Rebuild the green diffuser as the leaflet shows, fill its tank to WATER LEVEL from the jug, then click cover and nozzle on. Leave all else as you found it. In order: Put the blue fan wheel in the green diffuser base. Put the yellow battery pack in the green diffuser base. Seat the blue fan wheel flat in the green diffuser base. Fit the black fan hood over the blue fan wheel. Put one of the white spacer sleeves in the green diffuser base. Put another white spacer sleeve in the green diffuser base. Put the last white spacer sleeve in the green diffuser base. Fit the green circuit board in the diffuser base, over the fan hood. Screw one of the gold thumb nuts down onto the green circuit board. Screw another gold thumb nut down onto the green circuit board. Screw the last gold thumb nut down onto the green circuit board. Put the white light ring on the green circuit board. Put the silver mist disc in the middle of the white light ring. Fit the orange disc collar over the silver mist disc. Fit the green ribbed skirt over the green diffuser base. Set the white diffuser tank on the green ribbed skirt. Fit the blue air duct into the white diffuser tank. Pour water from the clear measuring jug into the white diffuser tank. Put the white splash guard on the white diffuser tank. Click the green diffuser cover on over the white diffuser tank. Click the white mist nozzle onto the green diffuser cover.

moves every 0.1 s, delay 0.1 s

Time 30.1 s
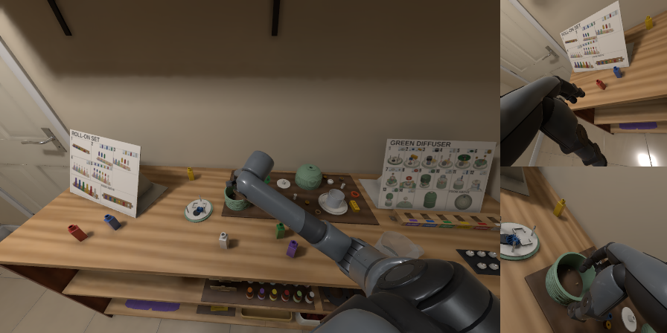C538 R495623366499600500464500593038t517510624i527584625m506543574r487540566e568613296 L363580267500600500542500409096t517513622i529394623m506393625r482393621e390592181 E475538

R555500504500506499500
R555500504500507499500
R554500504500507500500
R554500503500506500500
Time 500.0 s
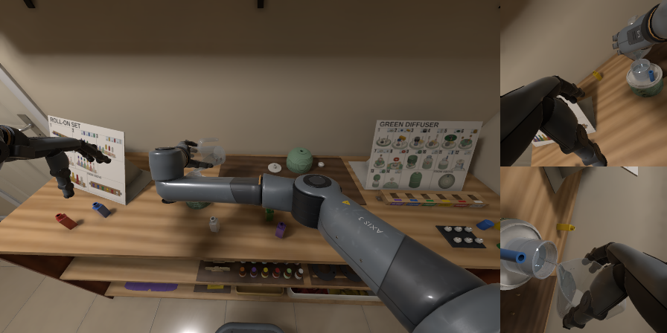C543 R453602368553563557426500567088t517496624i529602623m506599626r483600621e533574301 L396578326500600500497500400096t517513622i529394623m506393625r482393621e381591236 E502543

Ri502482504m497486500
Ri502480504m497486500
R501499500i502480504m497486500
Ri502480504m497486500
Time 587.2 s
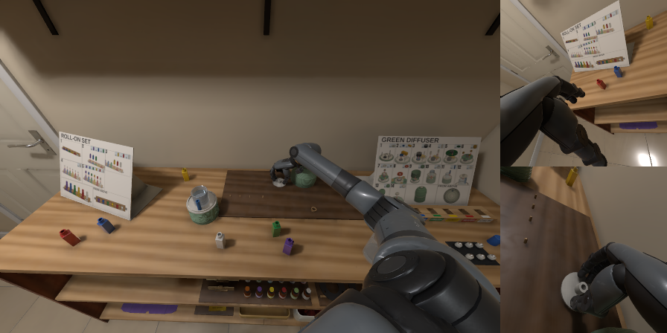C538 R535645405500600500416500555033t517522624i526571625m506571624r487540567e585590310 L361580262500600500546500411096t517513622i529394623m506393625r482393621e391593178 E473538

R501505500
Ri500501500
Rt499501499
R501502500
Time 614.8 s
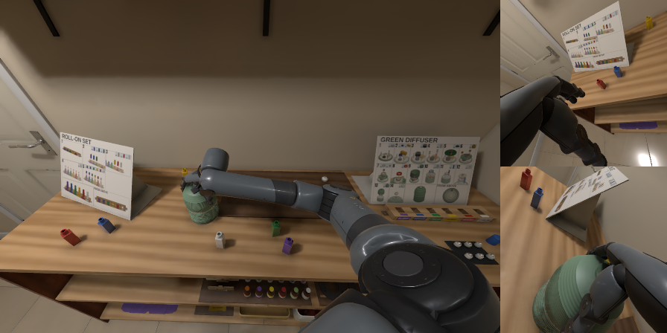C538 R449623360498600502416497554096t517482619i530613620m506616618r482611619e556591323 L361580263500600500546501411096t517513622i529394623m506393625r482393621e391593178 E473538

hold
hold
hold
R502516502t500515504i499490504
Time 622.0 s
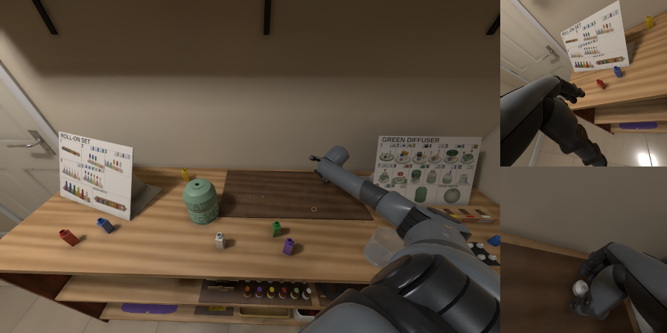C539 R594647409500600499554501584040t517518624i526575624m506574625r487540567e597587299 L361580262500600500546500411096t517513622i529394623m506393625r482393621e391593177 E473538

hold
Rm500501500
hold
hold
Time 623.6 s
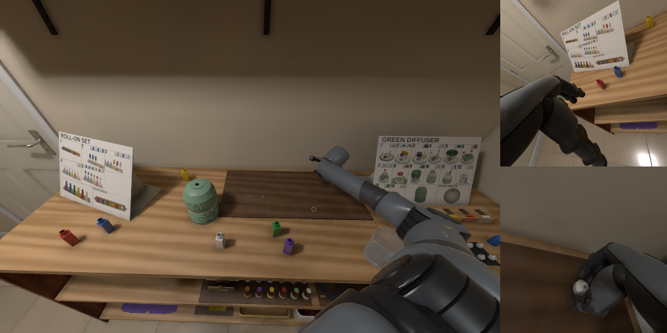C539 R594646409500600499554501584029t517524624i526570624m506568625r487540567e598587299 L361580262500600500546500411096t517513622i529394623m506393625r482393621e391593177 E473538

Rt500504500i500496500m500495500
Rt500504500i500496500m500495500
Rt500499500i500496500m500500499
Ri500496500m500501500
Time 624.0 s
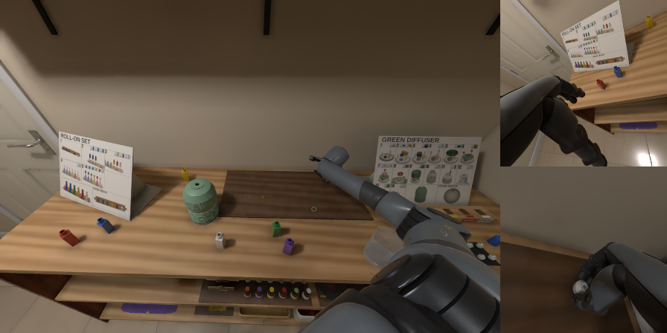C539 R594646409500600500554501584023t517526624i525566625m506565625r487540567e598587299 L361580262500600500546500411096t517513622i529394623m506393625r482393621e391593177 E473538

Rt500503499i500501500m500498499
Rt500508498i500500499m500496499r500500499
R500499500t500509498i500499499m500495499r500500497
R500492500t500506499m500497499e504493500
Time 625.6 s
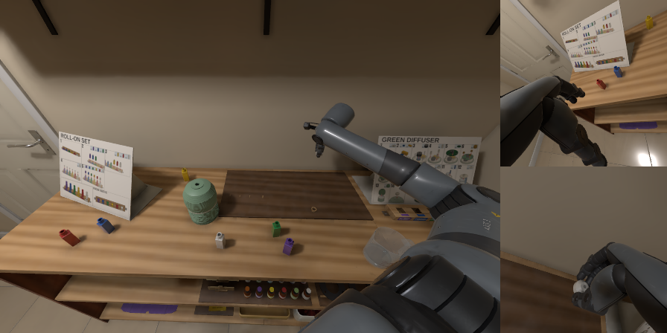C539 R568600400500600500529500596020t517528623i525565624m506564624r487542557e605569298 L361580262500600500546500411096t517513622i529394623m506393625r482393621e391593177 E473538

R451497484499488500500
R450500484499488500500e494501508
R450500484500489501500e493502509
R450500483500489501500e491505510
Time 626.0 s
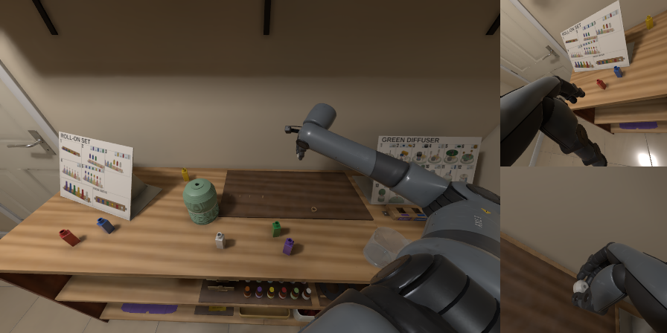C539 R549599394501600500514500599020t517528623i525565624m506564624r487542557e604569300 L361580262500600500546500411096t517513622i529394623m506393625r482393621e391593177 E473538

R450500483499488501500e489506512
R451500484499488501500
R450500484500488501500
R450500484500489500500
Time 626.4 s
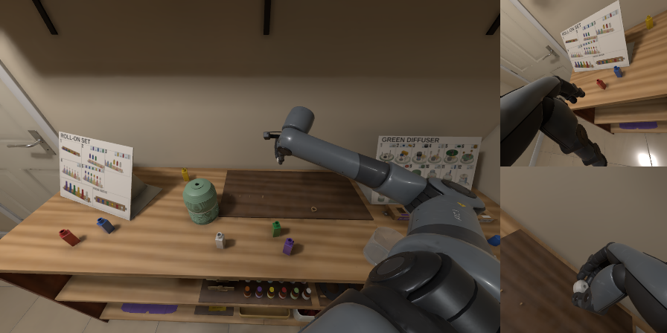C539 R523599386500600500494500600020t517528623i525565624m506564624r487542557e597573307 L361580262500600500546500411096t517513622i529394623m506393625r482393621e391592177 E473538

R451500483500489500500
R451500483500488501500
R451500484500488501500
R450500484500489501500t500510498r500501499
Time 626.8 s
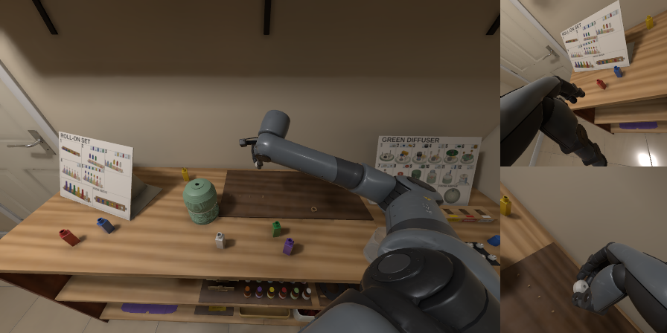C539 R501599378500600500476500597020t517528623i525565624m506564624r487542557e586577315 L361580262500600500546500411096t517513622i529394623m506393625r482393621e391592177 E473538

R450500483500489500500
R450500483500488500500
R450500484500488501500
R451500484500489501500e468502513
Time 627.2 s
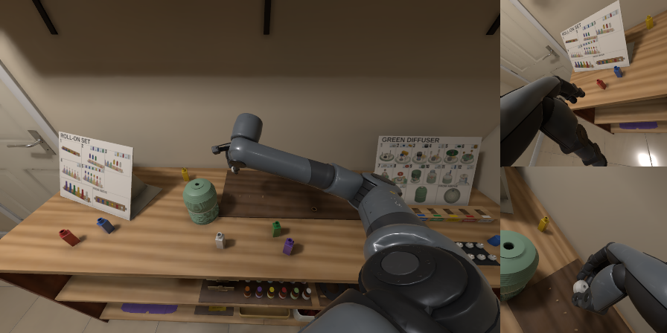C539 R479599371500600500460500591021t517527624i525565624m506564624r486543556e572581322 L361580262500600500546500411096t517513622i529394623m506393625r482393621e391592177 E473538

R450500483500489501500
R452500484500489501500
R454500485500489500500
R462500487500491500500
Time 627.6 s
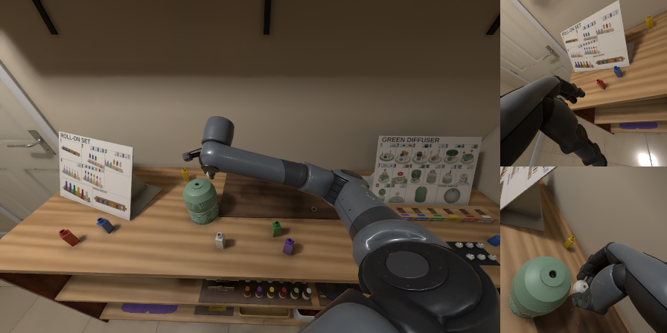C539 R457599364501600500445500583021t517527624i525565624m506564624r486543556e556581327 L361580262500600500546500411096t517513622i529394623m506393625r482393621e391592177 E473538

R474500491500494501500
R487499495
R497499498500499501500
R500500500
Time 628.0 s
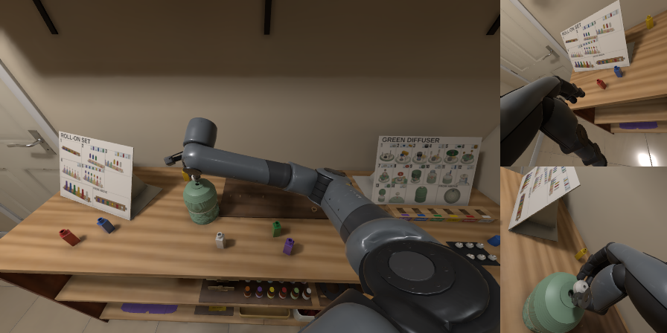C539 R450599361500600500440500580021t517527624i525565624m506564624r486543556e550581327 L361580262500600500546500411096t517513622i529394623m506393625r482393621e391592177 E473538

hold
R500501500
R500505500
R500510499
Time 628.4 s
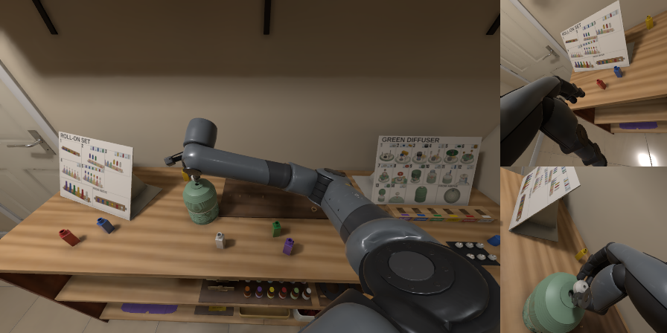C539 R450600361500600500440500580021t517527624i525565624m506564624r486543556e551582327 L361580262500600500546500411096t517513622i529394623m506393625r482393621e391592177 E473538

R501512499
R501512500
R500510501
R500506501
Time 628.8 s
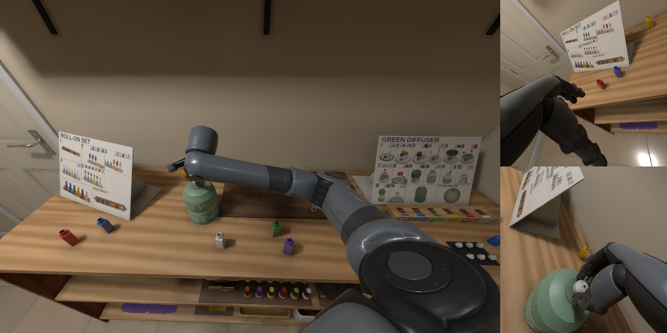C539 R450605361500600500440500580021t517527624i525564624m506564624r486543556e551584326 L361580262500600500546500411096t517513622i529394623m506393625r482393621e391592177 E473538

R500504501
R500503501
Rt500510497
Rt500511497
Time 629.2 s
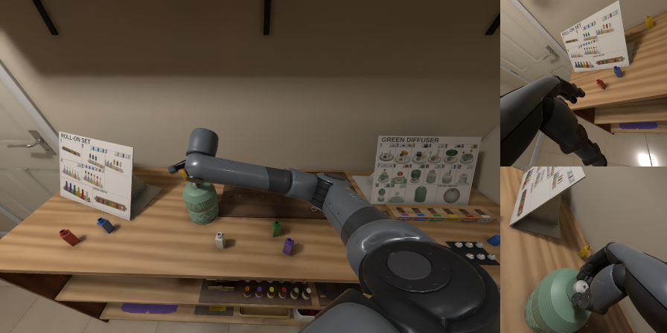C538 R450606361500600500440500580021t517527624i525564624m506564624r486543556e551584326 L361580262500600500546500411096t517513622i529394623m506393625r482393621e391593177 E473538

hold
hold
Rt500506499i500498500m500497499
Rt501500500i500499500m500499500
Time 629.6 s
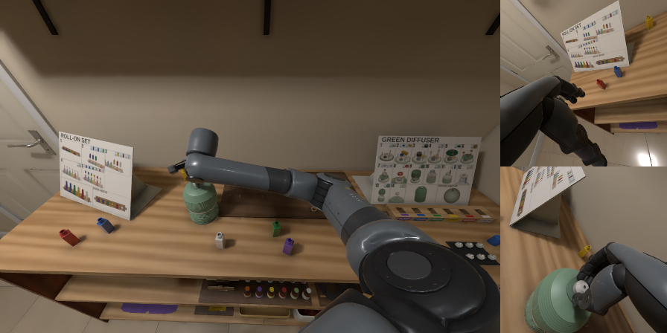C538 R450606361500600500440500580021t517527624i525564624m506564624r486543556e551584326 L361580262500600500546500411096t517513622i529394623m506393625r482393621e391593177 E473538

R500500500t500499500i500501500m500501500
Rt500499500i500502500m500502500
R500498500t500499500i500503500m500502500
R500495500
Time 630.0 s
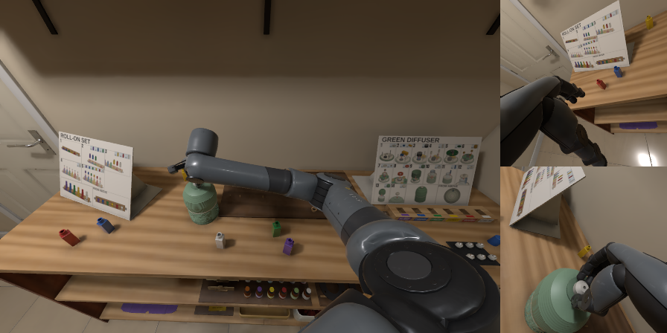C539 R450606361500600500440500580024t517525624i525565624m506566624r486543556e551584326 L361580262500600500546500411096t517513622i529394623m506393625r482393621e391592177 E473538

R501490501m500501500
R501487501i500501500m500501500r500499502
R501488500i500501500m500502500r500499505
R500491500i500501500r500499505e500493503
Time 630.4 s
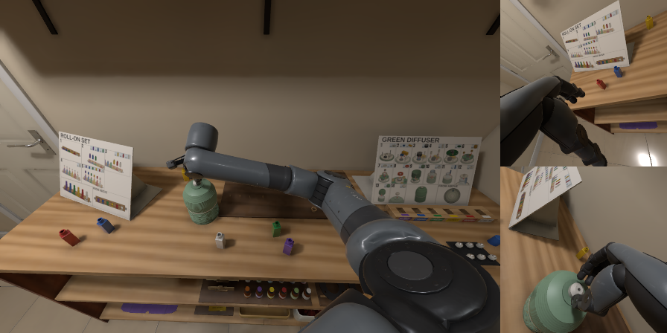C539 R450601361500600500440500580027t517524624i525567624m506567624r487542558e551582327 L361580262500600500546500411096t517513622i529394623m506393625r482393621e391592177 E473538

Rt500501500i500501500r500499505
R500499500r500499505
Rr500499505
hold
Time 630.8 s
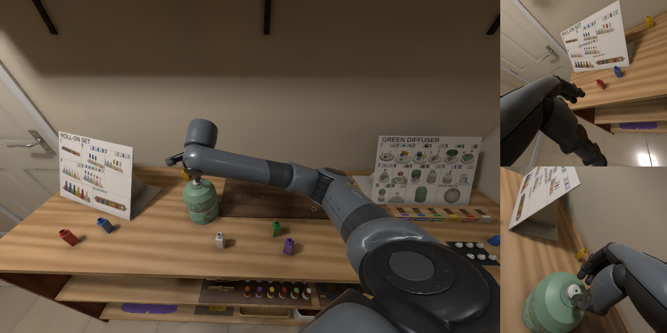C539 R450600362500600500440500580027t517525624i525568624m506568624r487541565e551581327 L361580262500600500546500411096t517513622i529394623m506393625r482393621e391592177 E473538

Rt500504500i500498500m500497500r500499502
Rt500506500i500496500m500495500
R500501500
Rt500505500i500496500m500495500
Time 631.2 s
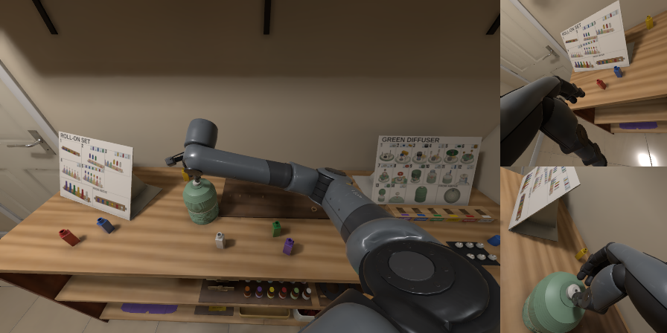C539 R450600362500600500440500580020t517529624i525566624m506565625r487540567e551581327 L361580262500600500546500411096t517513622i529394623m506393625r482393621e391592177 E473538

R500501500t500505500i500496500m500495500
R500501500t500505500i500496500m500495500
Rt500505500i500496500m500495500
R500501499t500505500i500496500m500495500
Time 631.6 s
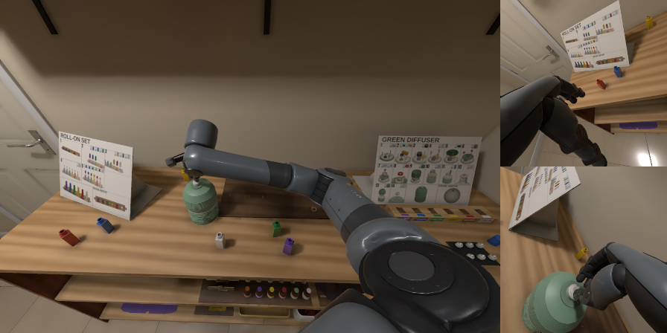C539 R450600362500600500440500580009t517535624i525561624m506559625r487540567e551581327 L361580262500600500546500411096t517513622i529394623m506393625r482393621e391592177 E473538

R500502499t500505500i500496500m500495500
R501504500t500505500i500495500m500495500
R501507500i500495500m500496500
R500509500i500495500
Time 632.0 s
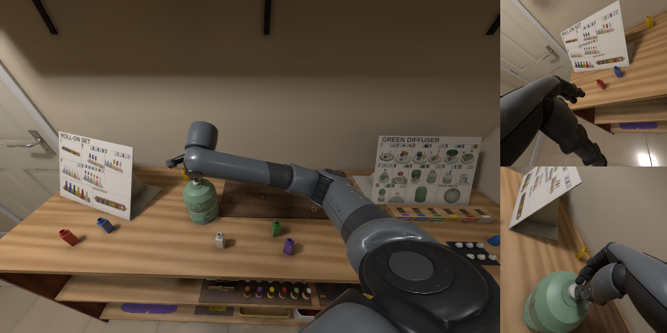C539 R450602362500600500440500580000t517540624i524555625m506552624r487540567e552582327 L361580262500600500546500411096t517513622i529394623m506393625r482393621e391592177 E473538

R500511500t501508497i500497499m500497499
R500514500r500500498
R500516500
R500516501r500500498
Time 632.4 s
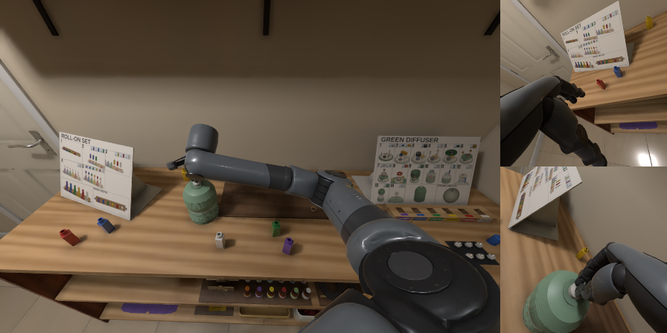C538 R450602362499600501440498580000t516541624i524554624m506550623r487540565e551583328 L361580263500600500546500411096t517513622i529394623m506393625r482393621e391593178 E473538

hold
hold
R500518502
R500520502
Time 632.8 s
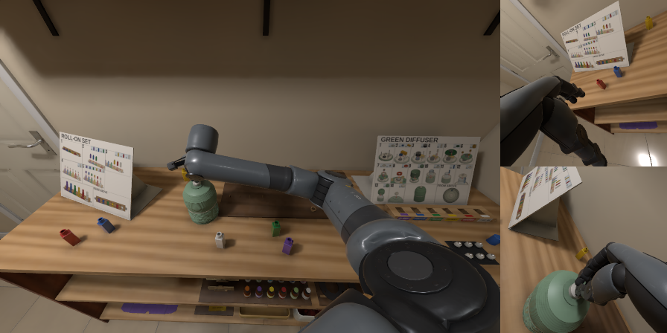C538 R450602362499600501440498580000t516541624i524554624m506550623r487540565e551583328 L361580263500600500546500411096t517513622i529394623m506393625r482393621e391593178 E473538

hold
hold
hold
R500510502t501504499i500501500m500502501r500501499
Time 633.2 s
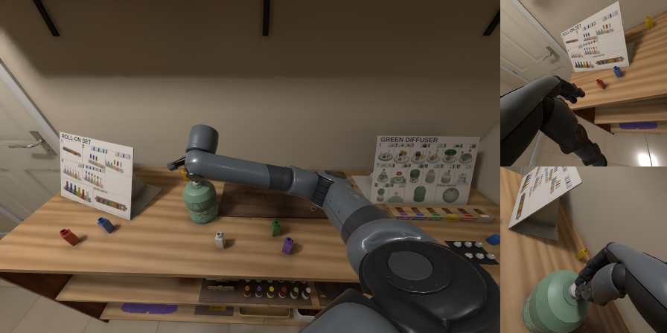C538 R450602362499600502440498580000t516541623i524554624m506550623r487540565e551583328 L361580263500600500546501411096t517513622i529394623m506393625r482393621e391593178 E473538

R500501502t500492501i501511501m500513502r500501500
R500494502t500477501i502518501m500520502r500500502
R502487501t501476501i502520500m500524501
R510480498500501500500t500480499i502517499m500519499
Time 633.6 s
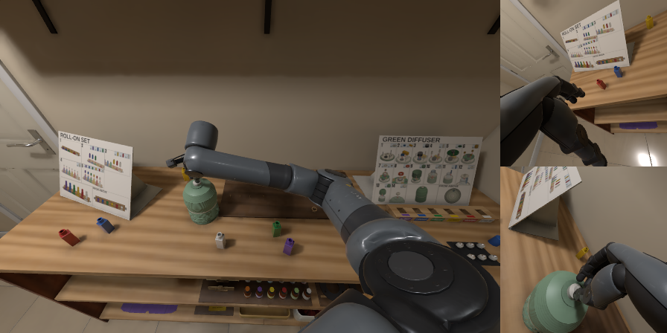C539 R451601361500600500440500580021t517528625i525567625m506565625r487540565e552582326 L361580262500600500546500411096t517513622i529394623m506393625r482393621e391592177 E473538

R520478497m500511500r500500501
R533484497500502500500
R543493497500503500500i500501500m500502500
R547497498500503500500
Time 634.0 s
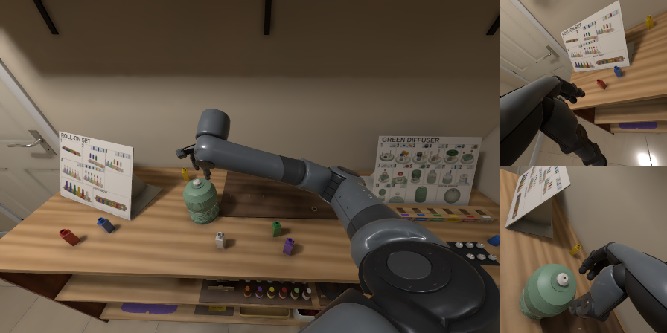C539 R464593360500600500443500582049t517514623i527580624m506580625r487540567e562580326 L361580262500600500546500411096t517513622i529394623m506393625r482393621e391592177 E473538

R547499497499503500500e543495486
R544500496499503499500
R540500496500502499500
R533500497500502499500
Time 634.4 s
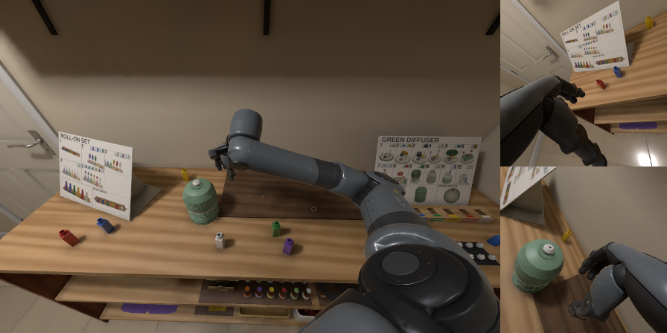C539 R481593359500600500446500584050t517514623i527580624m506580624r487540567e576579321 L361580262500600500546500411096t517513622i529394623m506393625r482393621e391593177 E473538

R524500499
R513501500
hold
hold
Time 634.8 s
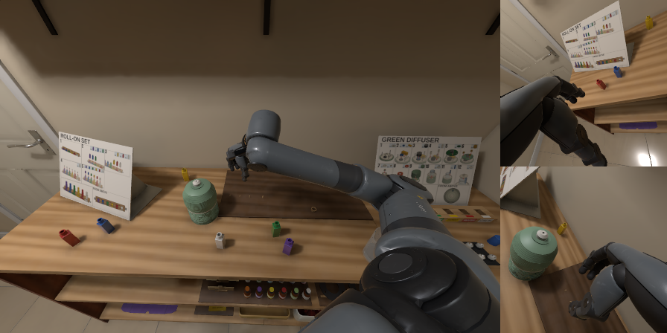C539 R490593359500600500447500585050t517514623i527580624m506580624r487540567e586577315 L361580262500600500546500411096t517513622i529394623m506393625r482393621e391593177 E473538

hold
hold
hold
hold
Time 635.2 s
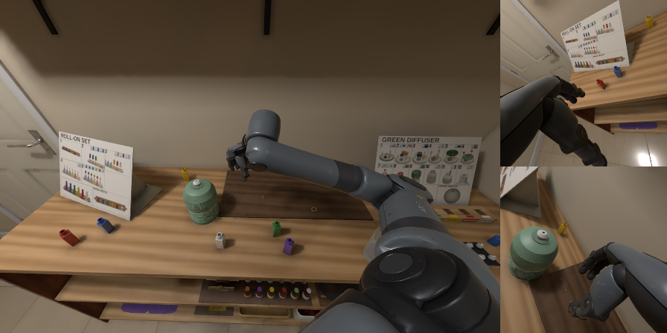C539 R490593359500600500447500585050t517514623i527580624m506580624r487540567e586577315 L361580262500600500546500411096t517513622i529394623m506393625r482393621e391593177 E473538

hold
hold
hold
hold
